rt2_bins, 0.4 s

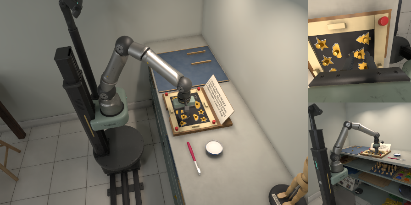R 460 -297 39, 0 0 -100, -100 2 0, 32. Base. Camera 232 -1123 1010, 6 70 -71, 98 -16 -8

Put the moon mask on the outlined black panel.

0 128 135 139 128 128 126 181 128 128 128
